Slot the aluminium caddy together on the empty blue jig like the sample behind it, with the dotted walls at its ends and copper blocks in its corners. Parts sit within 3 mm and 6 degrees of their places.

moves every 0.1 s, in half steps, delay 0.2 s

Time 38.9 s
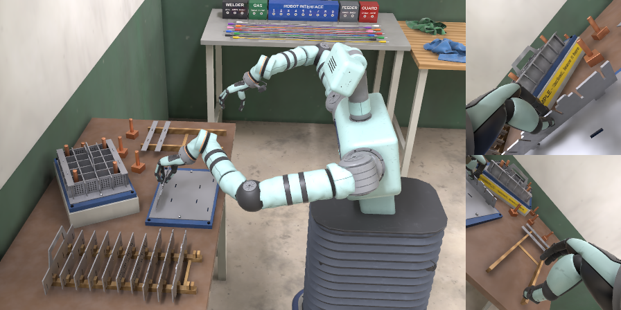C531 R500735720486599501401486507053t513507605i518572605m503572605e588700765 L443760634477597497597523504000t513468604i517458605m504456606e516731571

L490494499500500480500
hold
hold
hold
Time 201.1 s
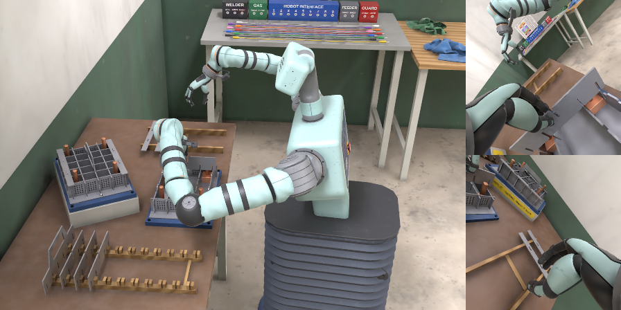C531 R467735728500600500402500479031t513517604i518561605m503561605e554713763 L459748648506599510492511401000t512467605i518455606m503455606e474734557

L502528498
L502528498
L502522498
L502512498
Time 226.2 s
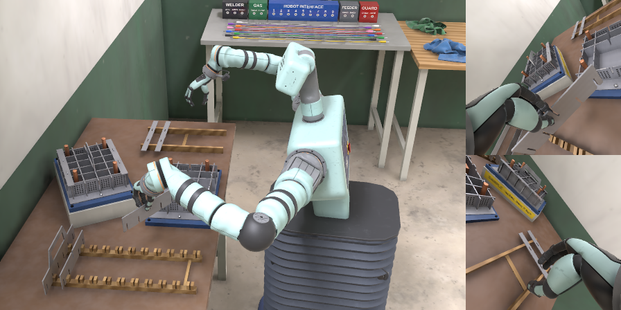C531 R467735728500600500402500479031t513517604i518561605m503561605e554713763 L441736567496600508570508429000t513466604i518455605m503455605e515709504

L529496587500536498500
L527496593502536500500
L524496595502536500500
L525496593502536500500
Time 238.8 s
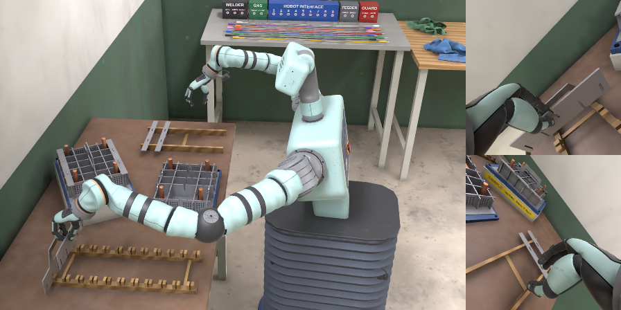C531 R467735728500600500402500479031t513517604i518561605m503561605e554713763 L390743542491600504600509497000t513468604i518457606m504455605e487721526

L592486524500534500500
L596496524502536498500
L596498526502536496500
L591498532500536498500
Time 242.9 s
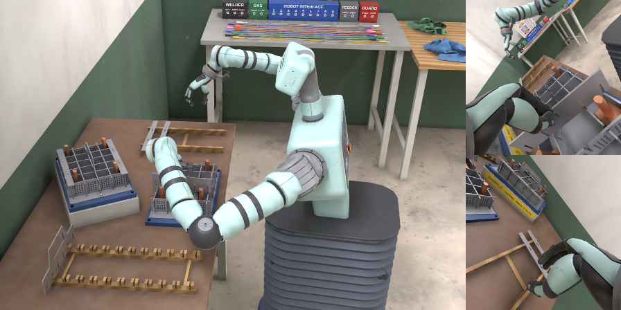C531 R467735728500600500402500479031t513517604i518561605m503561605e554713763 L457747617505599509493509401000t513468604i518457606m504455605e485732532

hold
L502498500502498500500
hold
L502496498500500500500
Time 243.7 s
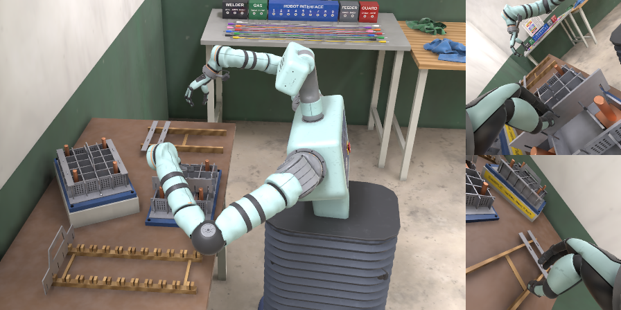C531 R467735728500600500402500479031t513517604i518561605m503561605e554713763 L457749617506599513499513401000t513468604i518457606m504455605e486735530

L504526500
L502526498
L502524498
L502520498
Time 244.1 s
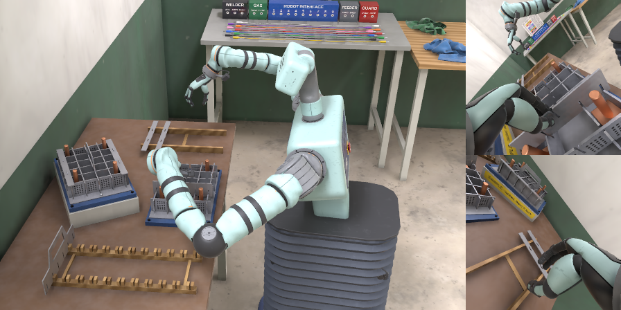C531 R467735728500600500402500479031t513517604i518561605m503561605e554713763 L457754617507599513499513401000t513468604i518457606m504455605e487738530

L502510498
L502502498
Lt502493498i499505498m500502499
hold
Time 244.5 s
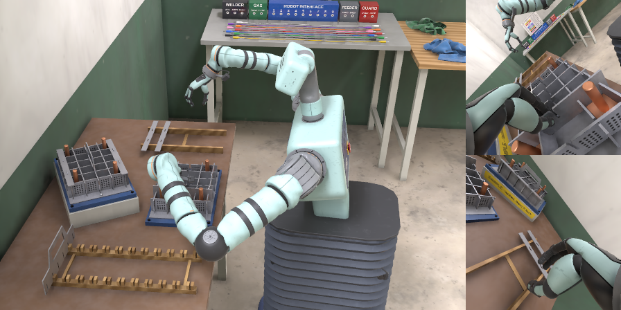C531 R467735728500600500402500479031t513517604i518561605m503561605e554713763 L457758617507599513499513401000t513468604i518457606m504455605e489740530

L502498500
L502506500
L502514498498500500500
L500518498498498498500
L500516500
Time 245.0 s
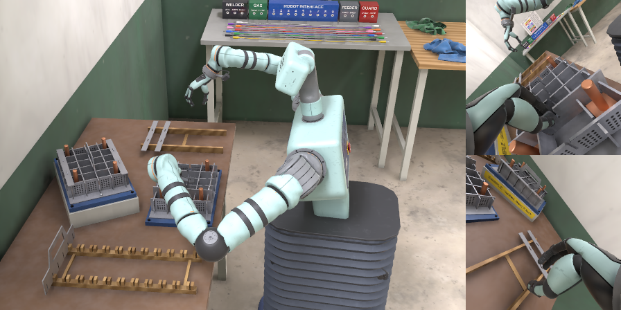C531 R467735728500600500402500479031t513517604i518561605m503561605e554713763 L457759617507599513499513401000t513468604i518457606m504455605e489741530

L502508500
L502500498t501495499i500504499m500501500
Lt500498500i500501500
Lt500501500i500499500m500499500
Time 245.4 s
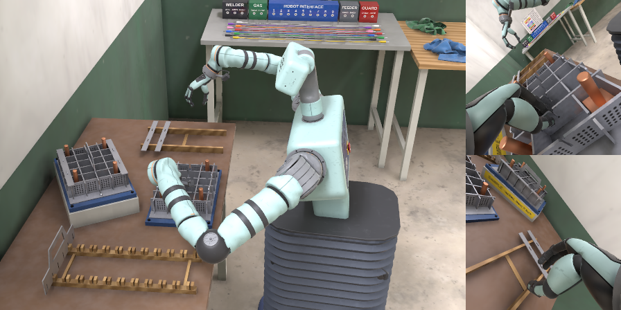C531 R467735728500600500402500479031t513517604i518561605m503561605e554713763 L457762617508599512500512401000t513468604i518457606m504455605e489743531

Lt500501500i500498500
Lt500502500i500497500m500498500
Lt500502500i500494501m500497500
L502496498t500506500i500491500m500494500
Li500492498
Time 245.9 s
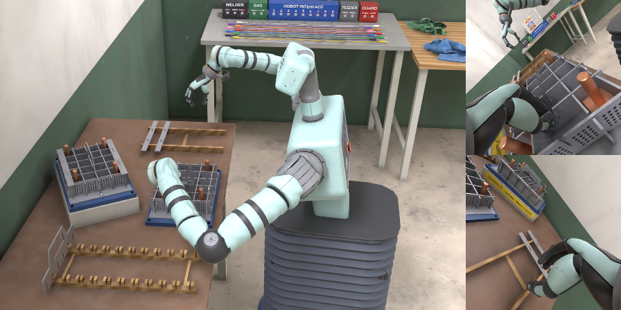C531 R467735728500600500402500479031t513517604i518561605m503561605e554713763 L457762617508599512500512401002t513470605i518456606m504454605e489743530

Lt500502500i500493499
Li500496499
Li500499500m500499500
hold
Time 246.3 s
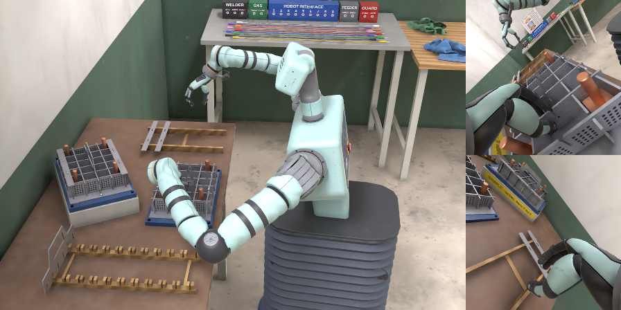C531 R467735728500600500402500479031t513517604i518561605m503561605e554713763 L457762617508599512500512401014t512475605i518449605m504448605e489743530

hold
L502480498
L502458498
L502434500
L500418498
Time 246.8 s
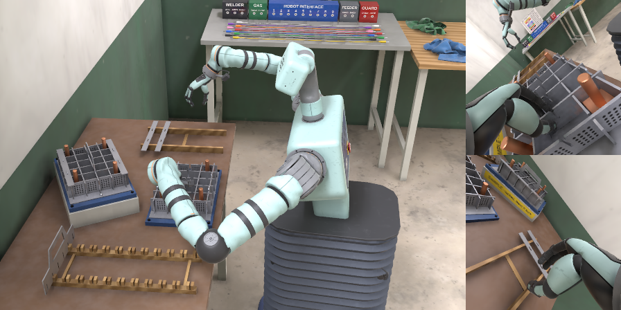C531 R467735728500600500402500479031t513517604i518561605m503561605e554713763 L457761617508599512500512401014t512474605i518447605m504447605e489742530

L493410491500496500500
L484412482498490500500
L465444464498480500500
L449478450498470500500
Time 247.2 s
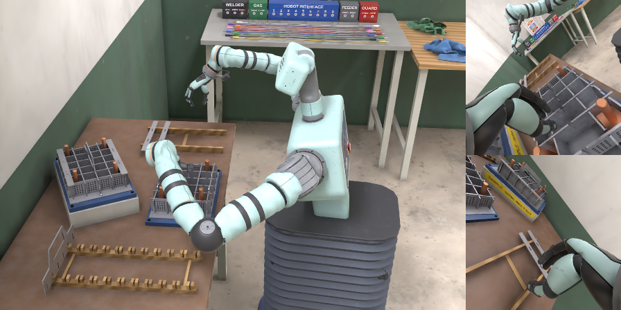C531 R467735728500600500402500479031t513517604i518561605m503561605e554713763 L456744616508599512501512401014t512474605i518447605m504447605e485731530

L443496444500464502500
L442498442498464502500e516500480
L442498442498466502500
L441498444498466502500
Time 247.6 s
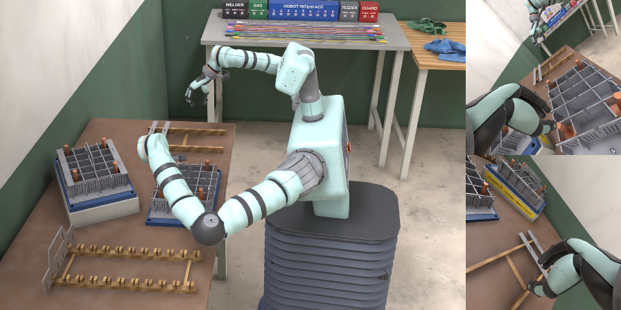C531 R467735728500600500402500479031t513517604i518561605m503561605e554713763 L446737607505599512522511403014t512474605i518447605m504447605e488725525

L443498446498464502500
L443498444496464502500
L441498444496464502500
L441498444498464504500
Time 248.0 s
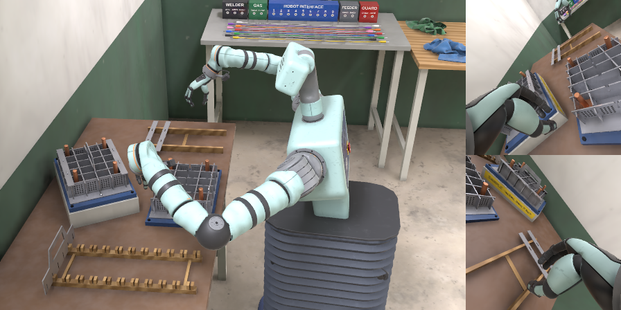C531 R467735728500600500402500479031t513517604i518561605m503561605e554713763 L433737595502599512547510412014t512474605i518447605m504447605e490723522

L441498444498464504500
L441498444496464502500
L441498446496464502500
L441496446498464502500
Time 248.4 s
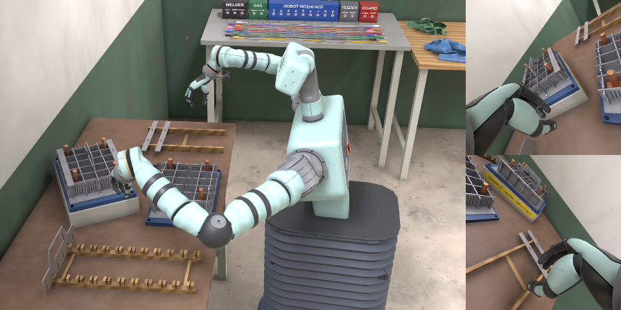C531 R467735728500600500402500479031t513517604i518561605m503561605e554713763 L419737582498599510568509428014t512474605i518447605m504447605e491721521

L441496446498464504500
L441498446496464504500
L441498446496466502500
L443498446496466502500
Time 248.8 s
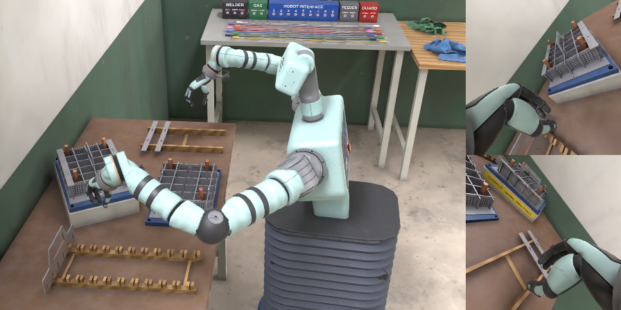C531 R467735728500600500402500479031t513517604i518561605m503561605e554713763 L405737570496600508585508449014t512474605i518447605m504447605e489720523

L443498446496464504500
L441498448496464504500
L443496450496466504500
L448498454496468504500
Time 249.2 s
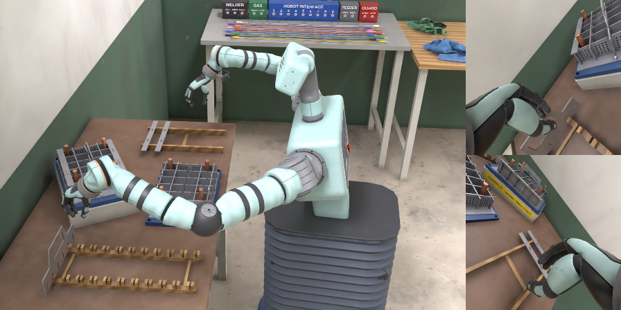C531 R467735728500600500402500479031t513517604i518561605m503561605e554713763 L392737557494600505596507473014t512474605i518447605m504447605e484718529

L463506466496476502500
L480510482498486502500
L493506491498494502500
hold
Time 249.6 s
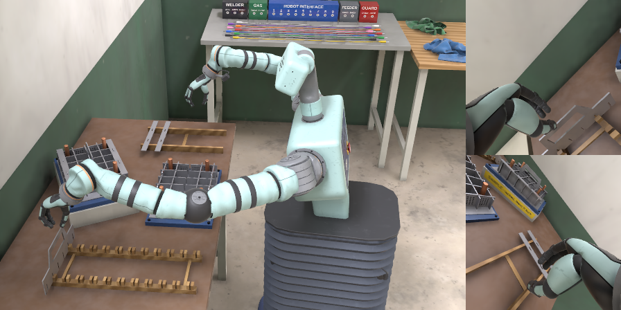C531 R467735728500600500402500479031t513517604i518561605m503561605e554713763 L381738547493600502600507495014t512474605i518448605m504447605e478714538

hold
hold
hold
hold
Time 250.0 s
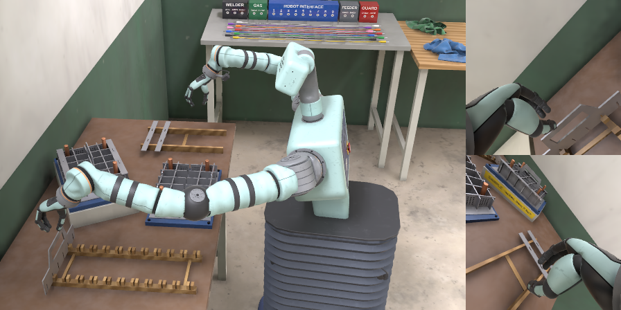C531 R467735728500600500402500479031t513517604i518561605m503561605e554713763 L379739546492600500600508497014t512474605i518448605m504447605e478714540

L504498504
hold
hold
hold
L506510499500498502500
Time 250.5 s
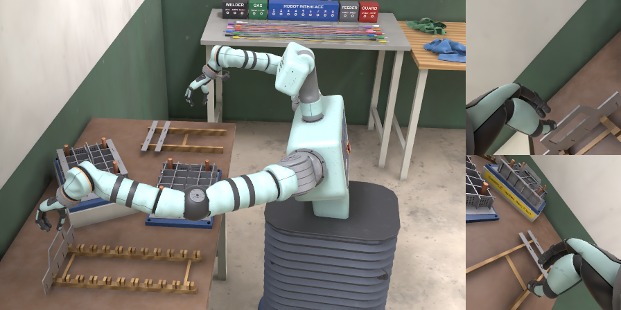C531 R467735728500600500402500479031t513517604i518561605m503561605e554713763 L379740546492600500600508497014t512474605i518448605m504447605e478714540

L506524497
L504530496
L504532496
L504528498
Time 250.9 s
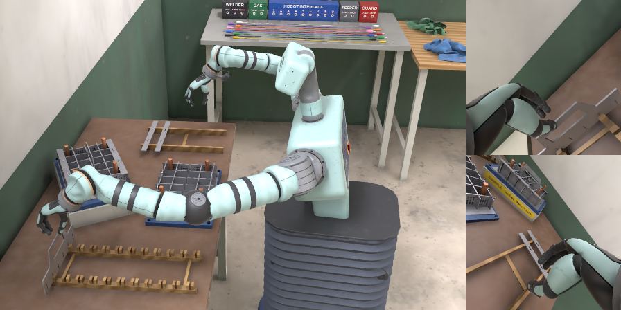C531 R467735728500600500402500479031t513517604i518561605m503561605e554713763 L380743546491600500600509498014t512474605i518448605m504447605e479716538

L504520500
L504510500
hold
hold
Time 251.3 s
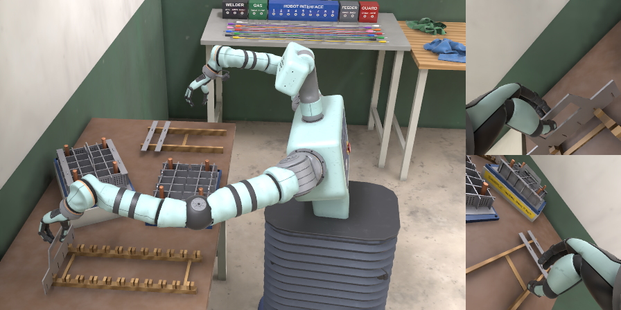C531 R467735728500600500402500479031t513517604i518561605m503561605e554713763 L380750546491600500600509498014t512474605i518448605m504447605e479720537

Lt500496499i500502500m500503500
Lt500494499i500504500m500505500
Lt500494500m500505500
Li500504500m500505500
Lt500496500i500504500m500505500
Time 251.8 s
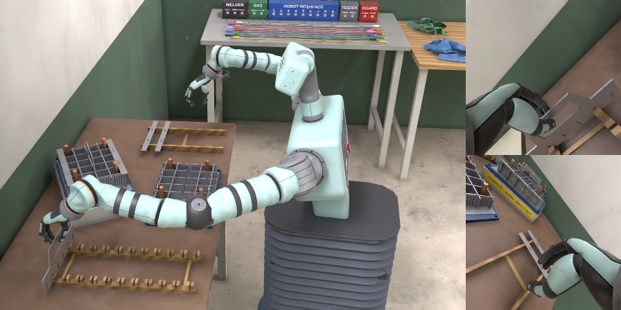C531 R467735728500600500402500479031t513517604i518561605m503561605e554713763 L380750546491600500600509498007t513470604i518450605m504451605e479720537

Lt500495500i500504500m500505500
Lt500500499i500505500m500500499
Lt500498499m500502499
Lt501494498i500502499m500503499
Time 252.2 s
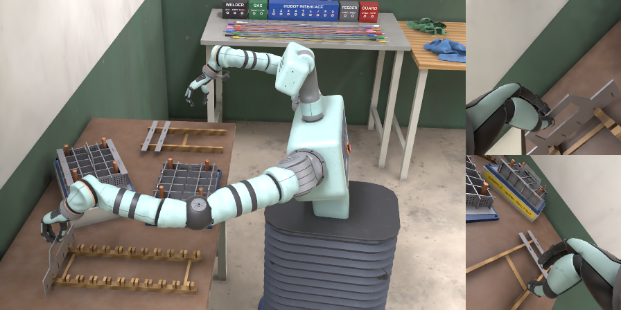C531 R467735728500600500402500479031t513517604i518561605m503561605e554713763 L380749546491600500600509498001t512467605i518454605m503454606e479720537

Lt501490497i500502498m500504499
hold
hold
L504478500t501492498i499503499
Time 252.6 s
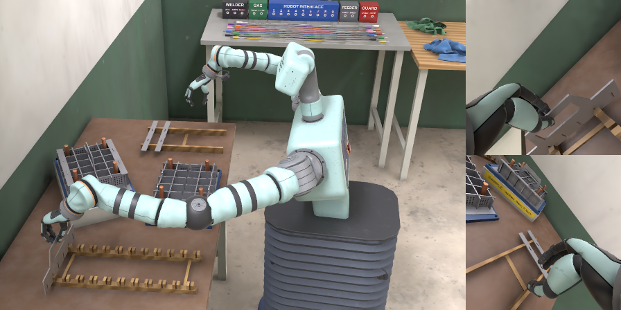C531 R467735728500600500402500479031t513517604i518561605m503561605e554713763 L380750546491600500600509498000t513467605i518455605m503455606e479720537

L504456500
L504432500
L506412501
L516404504
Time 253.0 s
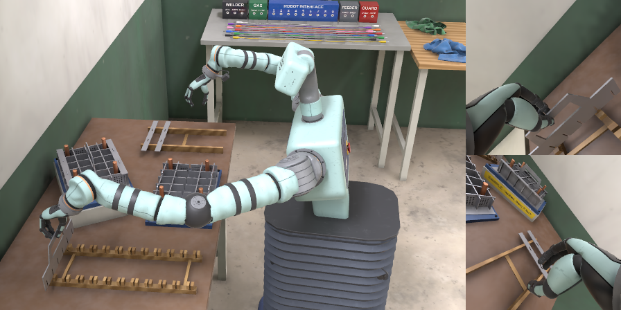C531 R467735728500600500402500479031t513517604i518561605m503561605e554713763 L380744546491600500600509498000t513466605i517454605m503454606e479718538

L529408507
L559438510
L591474517e553510417
L607494519e568506410
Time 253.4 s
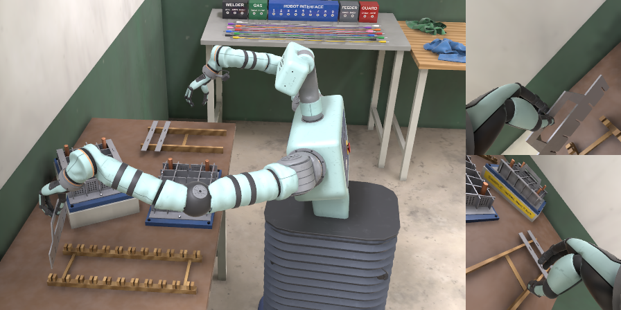C531 R467735728500600500402500479031t513517604i518561605m503561605e554713763 L384725547491600500600509498000t513466605i517454605m503455606e479710538

L609498519502502498500e566494424
L606498521
L606500525
L603498531500504496500t499493497i500505498
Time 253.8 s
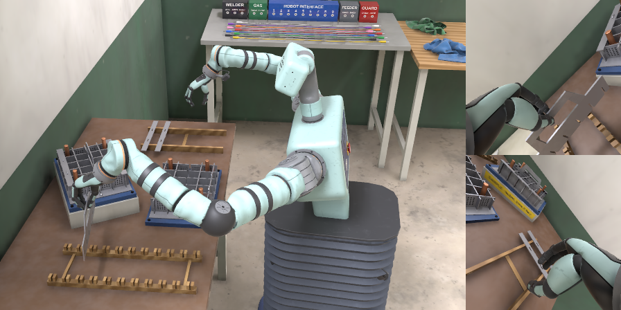C531 R467735728500600500402500479031t513517604i518561605m503561605e554713763 L406724551489599500599511498000t513466605i517454605m503455606e493710519

L603498537
L598498546502502498500
L591498556
L584498567
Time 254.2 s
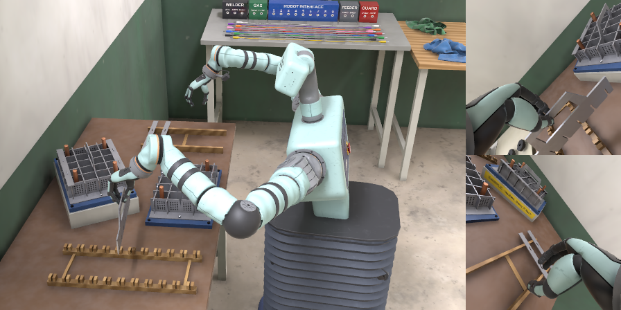C531 R467735728500600500402500479031t513517604i518561605m503561605e554713763 L428724559490599499599510496000t512466604i517454605m503455606e507703509

L574498578
L561496587
L553496594
L544496599
